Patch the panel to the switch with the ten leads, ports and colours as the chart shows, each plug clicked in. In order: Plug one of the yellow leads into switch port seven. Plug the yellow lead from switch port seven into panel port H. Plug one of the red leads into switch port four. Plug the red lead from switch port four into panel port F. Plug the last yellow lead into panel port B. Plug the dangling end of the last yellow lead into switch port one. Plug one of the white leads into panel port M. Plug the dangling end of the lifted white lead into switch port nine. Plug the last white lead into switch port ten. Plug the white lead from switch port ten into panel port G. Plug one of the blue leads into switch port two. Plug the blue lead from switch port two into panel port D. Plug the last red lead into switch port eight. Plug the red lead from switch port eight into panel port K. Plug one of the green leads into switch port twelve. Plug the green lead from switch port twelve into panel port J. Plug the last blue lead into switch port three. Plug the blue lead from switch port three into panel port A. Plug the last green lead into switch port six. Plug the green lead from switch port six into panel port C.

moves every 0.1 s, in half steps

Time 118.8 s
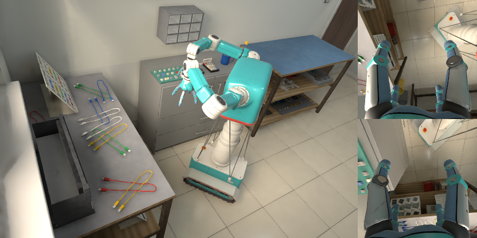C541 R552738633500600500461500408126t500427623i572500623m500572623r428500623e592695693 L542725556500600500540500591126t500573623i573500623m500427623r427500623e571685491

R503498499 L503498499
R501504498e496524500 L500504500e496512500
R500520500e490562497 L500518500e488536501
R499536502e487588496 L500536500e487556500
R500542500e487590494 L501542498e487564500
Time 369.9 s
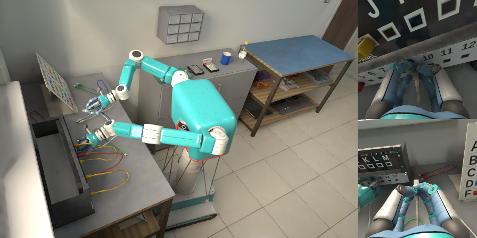C541 R407747533417536458495571570002t500499620i506500623m500514622r484500622e463710626 L404771476423538449437465569025t500511622i514500623m500472623r483500621e501718468

Lt500509501m500501500r485500502
Lt500502501i506500501m500504500r496500501
Li503500501m500507500r503500500
Lm500505500r504500500
Lm500505500r504500500
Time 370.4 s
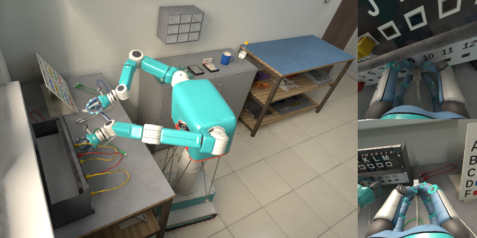C541 R407747533417536458495571570002t500499620i506500623m500514622r484500622e463710626 L405771476423538449437465569030t500519623i518500622m500476623r475500623e501718468

Lm500505500r504500500
Lr504500500
Lt500496499i495500499m500506498r506500498
Lt500489495i485500493m500515492r515500493
Lt500486493i481500490m500519489r519500490
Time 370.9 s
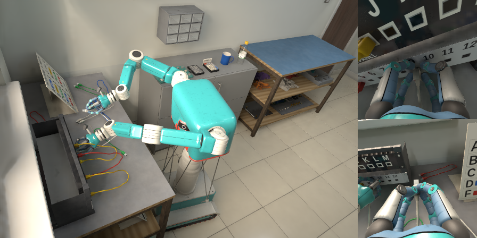C541 R407747533417536458495571570002t500499620i506500623m500514622r484500622e463710626 L404771476423538448437465569019t500515621i514500621m500482622r481500621e501718468

Lt500505502i506500503m500498502r499500502
Li513500506m500496503r497500503
Lr496500503
Lm500498501r498500502
Lm500499500r499500501
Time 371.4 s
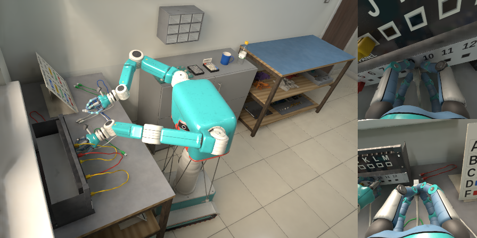C541 R407747533417536458495571570002t500499620i506500623m500514622r484500622e463710626 L405771476423538449437465569025t500518623i517500622m500479624r479500624e501718468

Lt500502501i504500502m500501500r501500500
L501496498504498502500t500503501i504500501m500501499r501500499
L503494499510496503500i505500502
L505494498514496503500
L506492496518494504500
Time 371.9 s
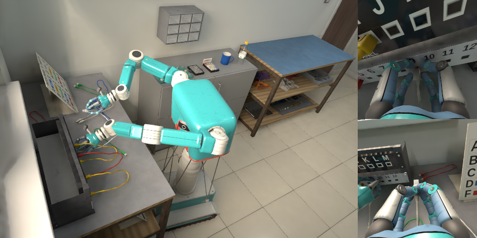C541 R407747533417536458495571570002t500499620i506500623m500514622r484500622e463710626 L405771476424540449436460566027t500520623i519500623m500480623r480500623e501717467

L506492496520494505500i504500501
L506492496522494504500t500499500
L508492497522494504500
L508494497520494505500r501500499
L507494499518494504500i499500499r502500499
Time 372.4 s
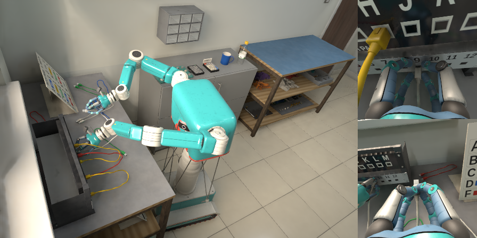C541 R407747533417536458495571570002t500499620i506500623m500514622r484500622e463710626 L406770475424546453435446552026t500520623i522500624m500480623r479500624e501715462

L505494498516496504500i498500499
L504494500510498503500i497500499
L504496500504498502500i498500500
Lr502500500
hold
